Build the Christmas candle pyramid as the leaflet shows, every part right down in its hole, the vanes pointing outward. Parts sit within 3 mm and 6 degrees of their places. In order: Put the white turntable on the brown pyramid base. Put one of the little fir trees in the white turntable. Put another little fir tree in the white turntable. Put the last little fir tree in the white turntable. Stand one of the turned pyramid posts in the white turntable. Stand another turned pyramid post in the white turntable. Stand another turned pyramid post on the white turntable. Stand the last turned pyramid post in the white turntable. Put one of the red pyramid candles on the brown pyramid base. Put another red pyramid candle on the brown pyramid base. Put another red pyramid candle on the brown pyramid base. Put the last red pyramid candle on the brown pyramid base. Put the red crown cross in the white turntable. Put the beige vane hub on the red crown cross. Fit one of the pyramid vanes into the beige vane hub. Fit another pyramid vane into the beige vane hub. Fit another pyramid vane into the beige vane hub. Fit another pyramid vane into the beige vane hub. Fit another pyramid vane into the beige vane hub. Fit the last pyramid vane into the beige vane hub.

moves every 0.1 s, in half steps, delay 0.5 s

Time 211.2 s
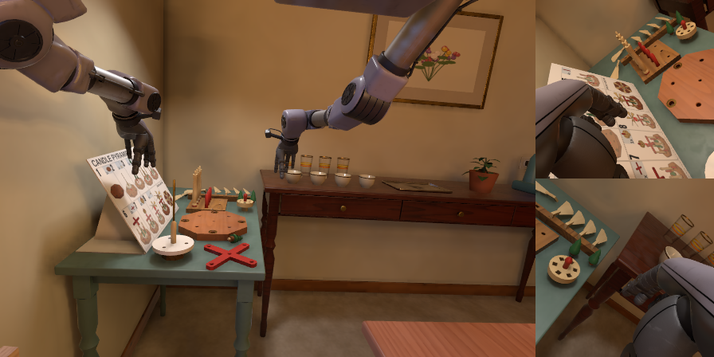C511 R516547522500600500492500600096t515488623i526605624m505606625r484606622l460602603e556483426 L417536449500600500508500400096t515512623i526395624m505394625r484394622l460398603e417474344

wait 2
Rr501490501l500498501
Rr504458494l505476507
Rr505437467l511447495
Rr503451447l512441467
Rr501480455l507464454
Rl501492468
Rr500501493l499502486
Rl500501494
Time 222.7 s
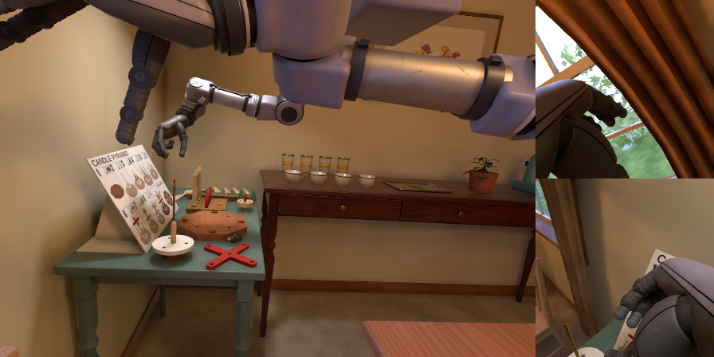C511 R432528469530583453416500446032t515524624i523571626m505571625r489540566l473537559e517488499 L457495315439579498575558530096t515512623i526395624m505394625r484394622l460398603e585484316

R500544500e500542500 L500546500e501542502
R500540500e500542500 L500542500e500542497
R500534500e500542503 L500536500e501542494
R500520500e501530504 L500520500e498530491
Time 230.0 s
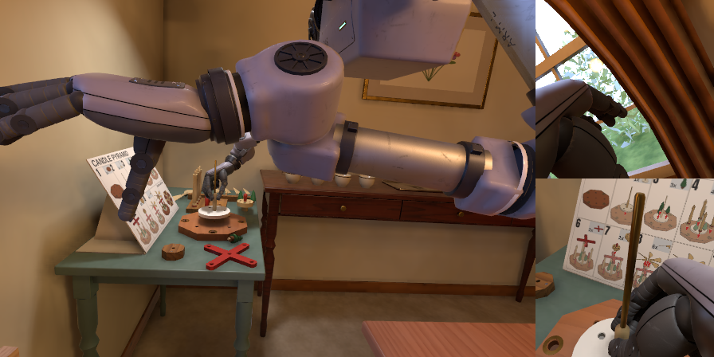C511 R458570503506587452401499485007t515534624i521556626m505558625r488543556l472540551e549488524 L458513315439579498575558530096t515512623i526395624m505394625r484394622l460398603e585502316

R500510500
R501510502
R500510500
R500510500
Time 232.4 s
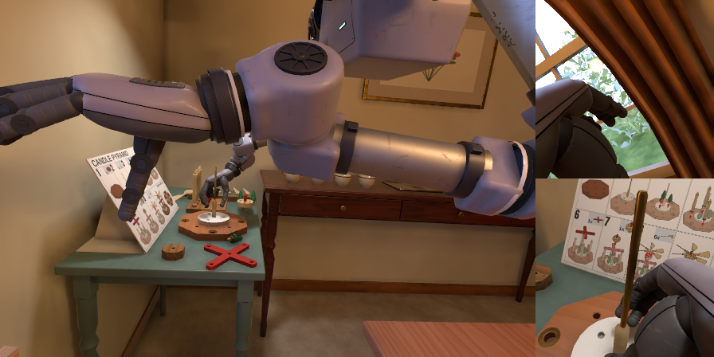C511 R458575503506587452401499485045t515516624i523576626m505576626r489540564l473537558e547493520 L457513315439579498575558530096t515512623i526395624m505394625r484394622l460398603e585502316

hold
R499490506
R498474514
R497468522503506500500
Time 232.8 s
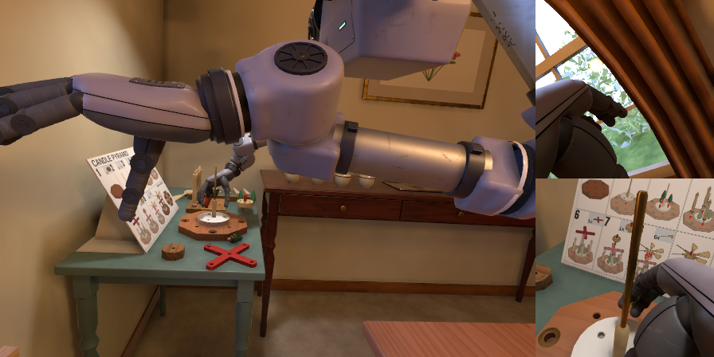C511 R458575503506587452401499485071t515503624i524589626m505589626r489540566l473538559e547493520 L457513315439579498575558530096t515512623i526395624m505394625r484394622l460398603e585502316

R500474523504518499500
R506486521506530498500
R509498521506536498500
R512510519508536497500
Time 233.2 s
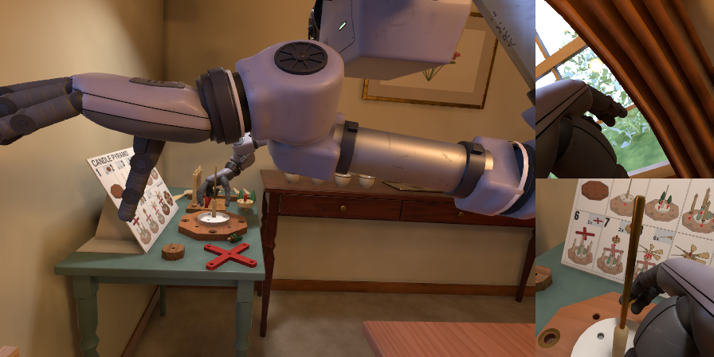C511 R458573504506587452401498485074t515502624i524591626m505591626r489540566l473538559e547491522 L457513314439579498575558530096t515512623i526395624m505394625r484394622l460398603e585502315

R515518513508536497500
R521522504508538497500
R523522497508538497500
R524518492508538497500
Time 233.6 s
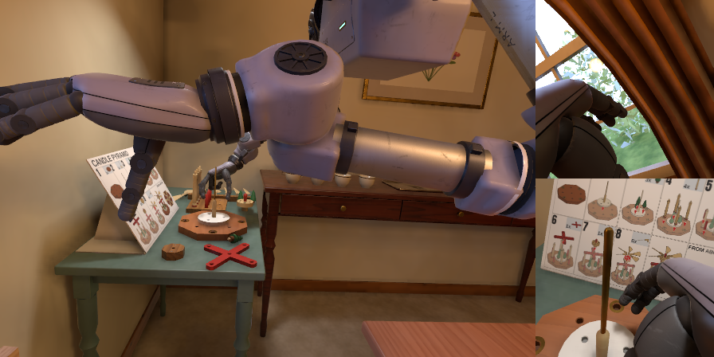C511 R458570510498589455400501506074t515502624i525591626m505591626r489540566l473538559e553485525 L458513315439579498576558530096t515512623i526395624m505394625r484394622l460398603e585502315

R523516487506536495500
R523514484506538495500
R524512482508538494500
R523510477507538492500
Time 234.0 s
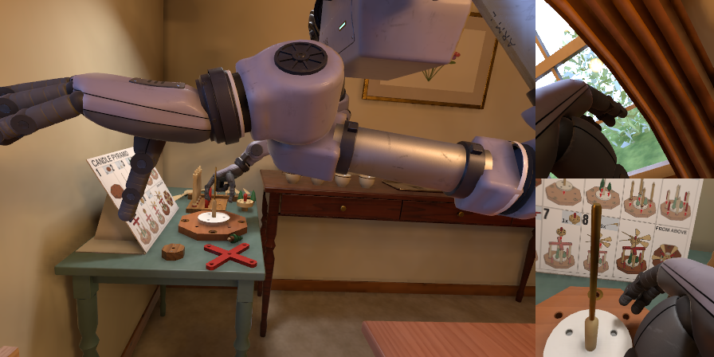C511 R462573511490592461405502530074t515502624i525591626m505591626r489540566l473538559e562491517 L458513315439579498576558530096t515512623i526395624m505394625r484394622l460398603e585502316

R520508477505536493500
R517506476505536493500
R517506476504536492500
R516506475502536493500
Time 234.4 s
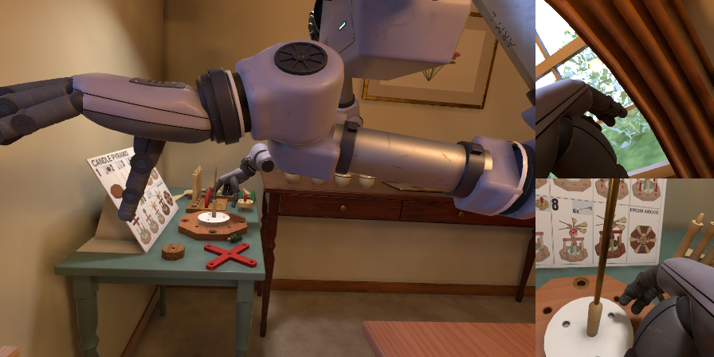C511 R467576508484594469416504554074t515502624i525591626m505591626r489540566l473538559e570498506 L457513315439579498575558530096t515512623i526395624m505394625r484394622l460398603e585502316

R516506475502536493500
R515506473503538490500
R513504472501536492500
R512504473501536492500
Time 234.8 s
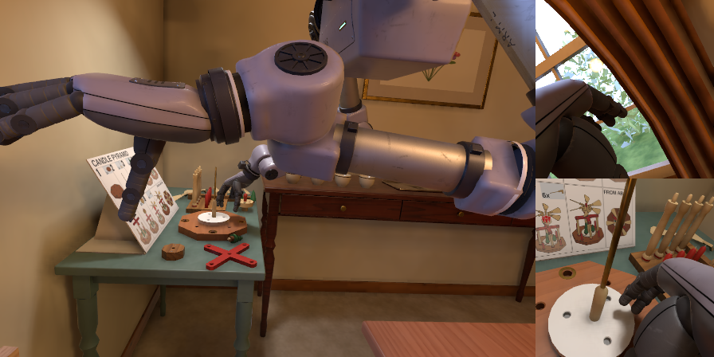C511 R470578504482596477434506575074t515502624i525591626m505591626r489540566l473538559e573504493 L458513315439579498575558530096t515512623i526395624m505394625r484394622l460398603e585502316

R515504473501536492500
R511504471500536490500
R511504471498536491500
R509504473498536491500
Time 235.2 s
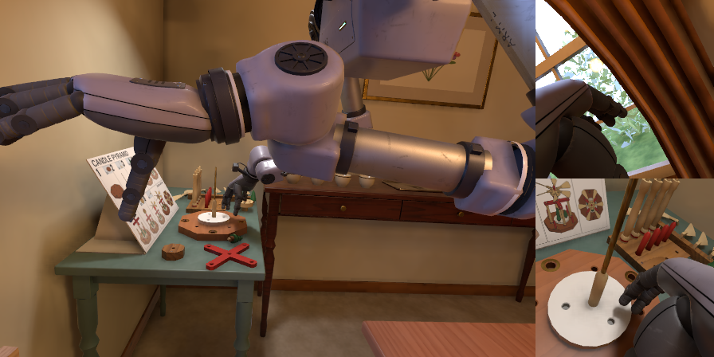C511 R474579498482597482456508590074t515502624i525591626m505591626r489540566l473538559e573510478 L457513314439579498575559530096t515512623i526395624m505394625r484394622l460398603e585502316

R511506471498536491500
R509504473498536491500
R509504473495536491500
R508504471495536491500
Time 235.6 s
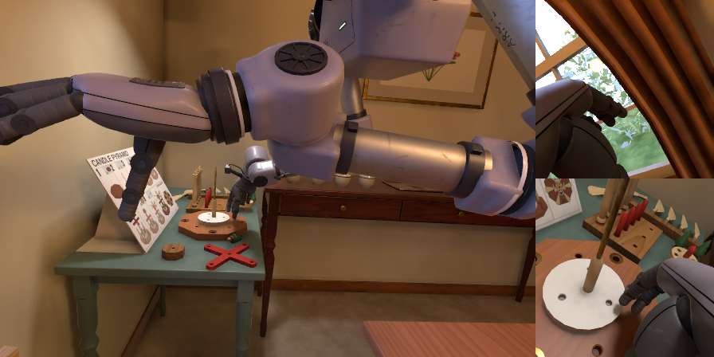C511 R476579493484598487482510598074t515502624i525591626m505591626r489540566l473538559e569514466 L457513315439579498575559530096t515512623i526395624m505394625r484394622l460398603e585502316

R506504472497536492500
R508504471497536492500
R509504473494536492500
R507504474494536492500
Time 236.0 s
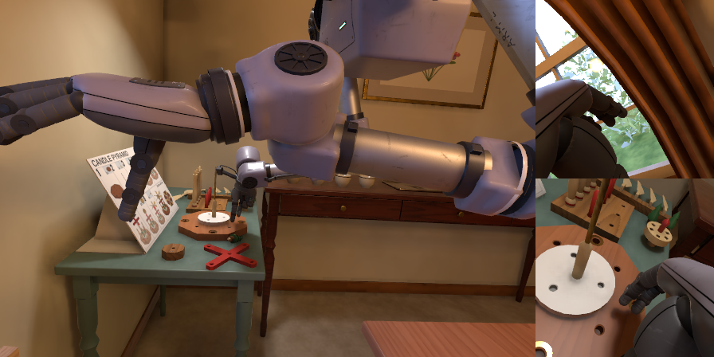C511 R479580487486598489510513599074t515502624i525591626m505591626r489540566l473538559e563516456 L457513315439579498575558530096t515512623i526395624m505394625r484394622l460398603e585502316

R507504474494536492500
R504510476493532495500
R504518482495528497500
R503518490496518498500
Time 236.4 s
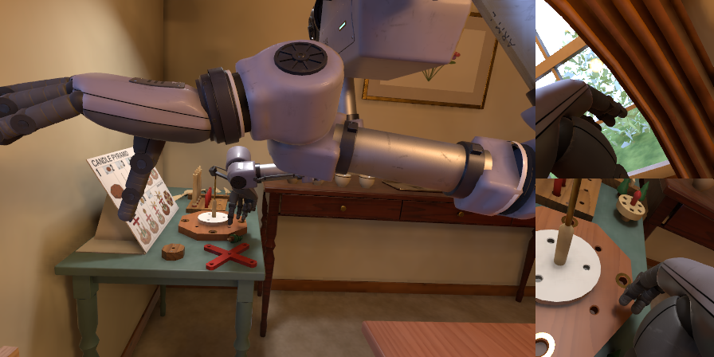C511 R480581481489599489536514592074t515502624i525591626m505591626r489540566l473538559e557517450 L458513315439579498575558530096t515512623i526395624m505394625r484394622l460398603e585502316

R502508496499508498500
R500502500
hold
hold
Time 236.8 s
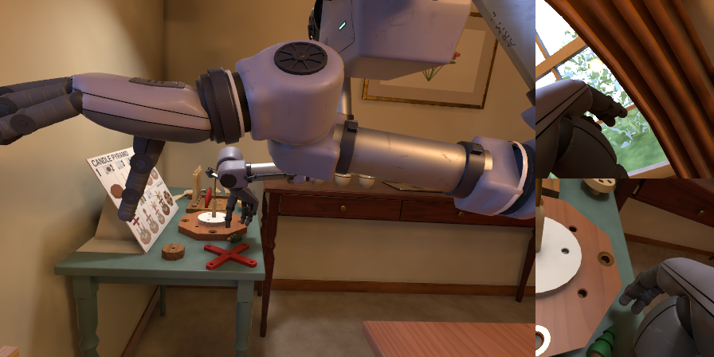C511 R481583476489599488557516580074t515502624i525591626m505591626r489540566l473538559e551518448 L457513315439579498575558530096t515512623i526395624m505394625r484394622l460398603e585502316

R497518500
R493536498497500500500
R495542497
R496536498
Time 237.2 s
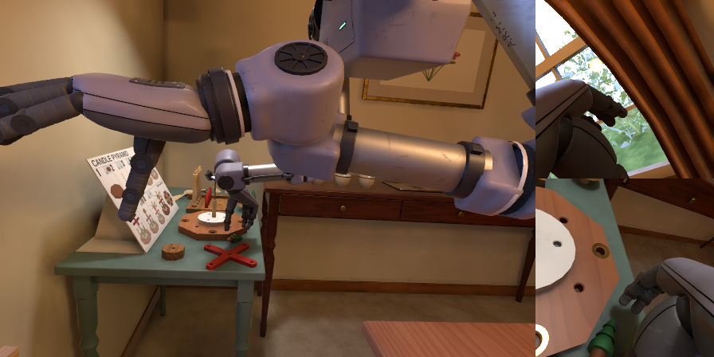C511 R482584476490599487561516578074t515502624i525591626m505591626r489540566l473538559e550518448 L457513315439579498575558530096t515512623i526395624m505394625r484394622l460398603e585502316

R500522500
R500506500
hold
hold
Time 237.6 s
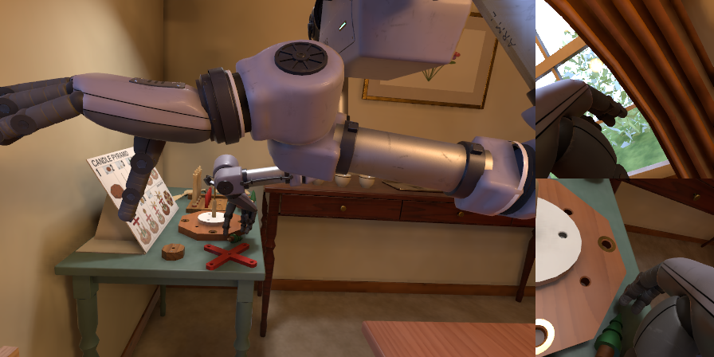C511 R481590475490599486561517578074t515502624i525591626m505591626r489540566l473538559e548519449 L457513315439579498575558530096t515512623i526395624m505394625r484394622l460398603e585502316

R500502500
R500504500
R500500500
hold
hold
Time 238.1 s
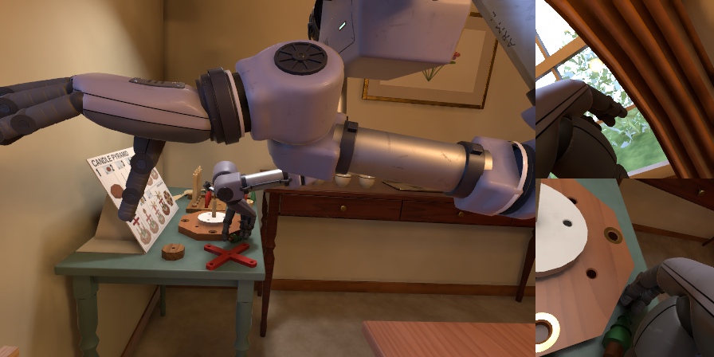C511 R481593475490599486561517578074t515502624i525591626m505591626r489540566l473538559e548519449 L457513315439579498575558530096t515512623i526395624m505394625r484394622l460398603e585502316

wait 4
Rt500504500i500497500m500496500
Rt500505500i500496500m500495500
Rt500505500i500496500m500495500
Rt500505500i500496500m500495500
Rt500505500i500496500m500495500
Rt500504500i500496500m500495500
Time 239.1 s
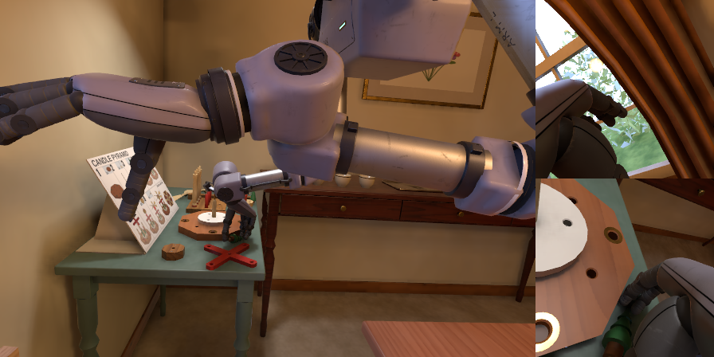C511 R481593475490599486561517578072t515503624i524590626m505590626r489540566l473538559e548519449 L457513315439579498575558530096t515512623i526395624m505394625r484394622l460398603e585502316

Rt500499500i500495500m500495500
Rt500499500m500495500
Ri500495500m500494500
Ri500495500m500494500
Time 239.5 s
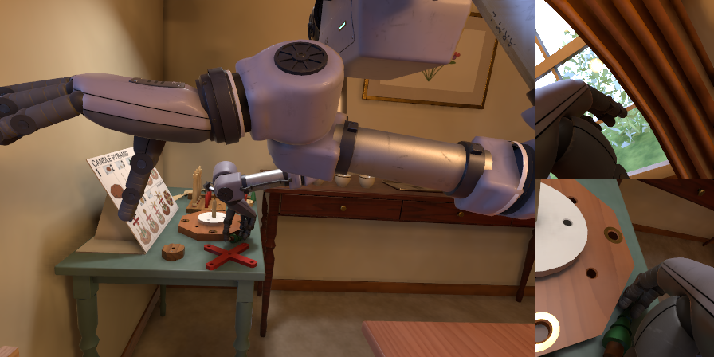C511 R481593475490599486561517578060t515509624i524585626m505583626r489540566l473538559e548519449 L457513315439579498575558530096t515512623i526395624m505394625r484394622l460398603e585502316

Ri500495500m500494499
Rt501501500i500495500m500494499
Ri499494499m500494499
Rt500502500m500494500
Ri499494500m500495500
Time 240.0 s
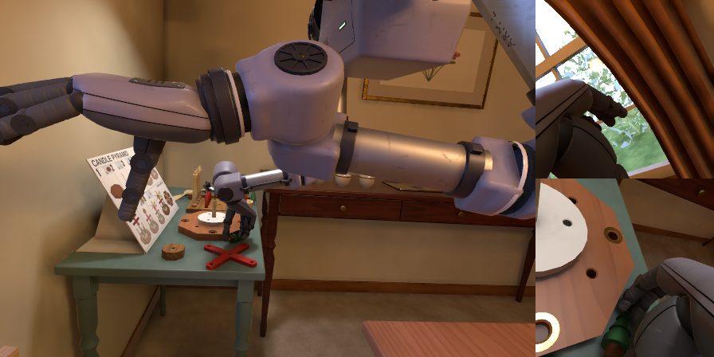C511 R481593475490599486561517578057t515507624i523580626m505578626r489540566l473538559e548519449 L457513315439579498575558530096t515512623i526395624m505394625r484394622l460398603e585502316

Rt500503500m500494499
Rm500493499
Ri499493499
Rm500494499
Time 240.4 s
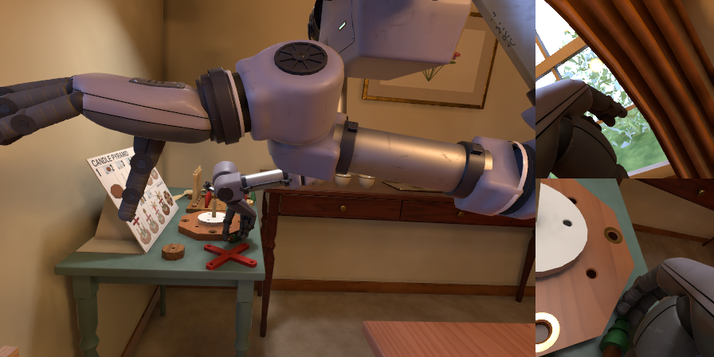C511 R481593475490599486561517578055t515504624i523576625m505573626r489540566l473538559e548519449 L457513315439579498575558530096t515512623i526395624m505394625r484394622l460398603e585502316

Rt500504500i499493499m500493499
hold
Rm500493499
Rt500504501i499494500m500492499
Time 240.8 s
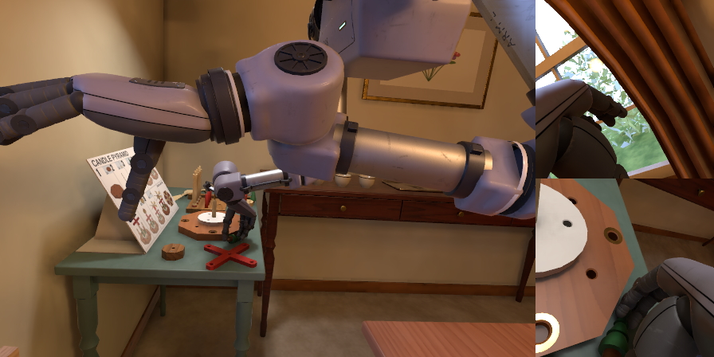C511 R481593475490599486561517578054t515503624i523573626m505570626r489540566l473538559e548519449 L457513315439579498575558530096t515512623i526395624m505394625r484394622l460398603e585502316

hold
Rt500503500i499493499m500491498
Rt500502500i499492499m500491498
Ri499492499
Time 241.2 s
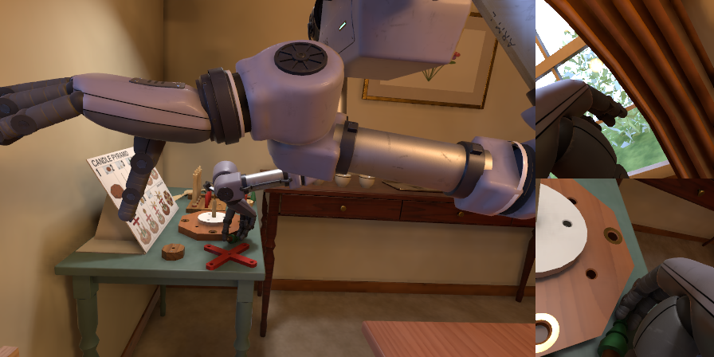C511 R481593475490599486561517578053t515502624i523571626m505568627r489540566l473538559e548519449 L458513315439579498575558530096t515512623i526395624m505394625r484394622l460398603e585502316

Ri499492499m500491498
Rt500503500i499491499m500491498
Ri499491499m500491498
Rt499503501i499490499m500490498
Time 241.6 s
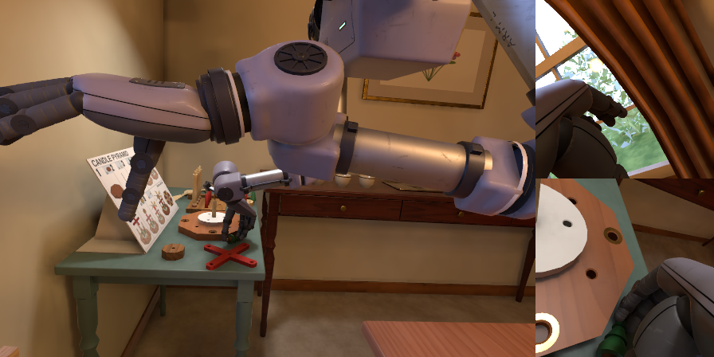C511 R481593475490599486561517578053t515498624i522568626m505565627r489540566l473538559e548519449 L457513315439579498575558530096t515512623i526395624m505394625r484394622l460398603e585502316

Ri499489499m500490498
Rt499504500i499488498m500490497
Rt499506501i499493498m500494497
Rt500511502i499492497m500493496r500500499l500500499
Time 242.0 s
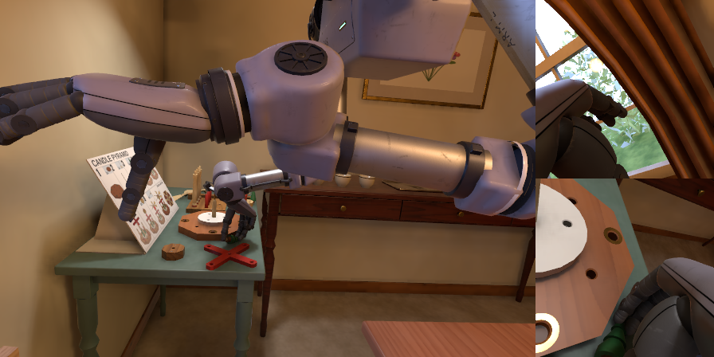C511 R481593475490599486561517578053t516496624i522565627m505562628r489540566l473538559e548519449 L458513315439579498575558530096t515512623i526395624m505394625r484394622l460398603e585502316

Rt500516502i499489496m500491495r500500497l500500497
R507498502500506500500
R519496505500516500500r500500497l500500498
R532496508500526500500r500500497l500500498
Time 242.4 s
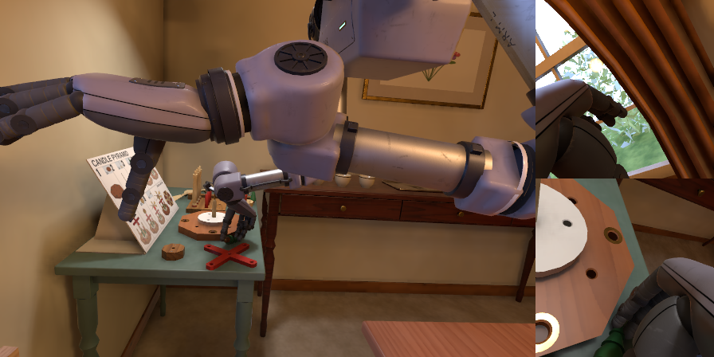C511 R481593475490599486561517578052t516492623i522560628m505558628r489540566l473538559e548519449 L458513315439579498575558530096t515512623i526395624m505394625r484394622l460398603e585502316

R543498510500532500500
R541500511500530500500r500500497l500500498
R535504509500524500500
R522504506500518500500r500501497l500501498
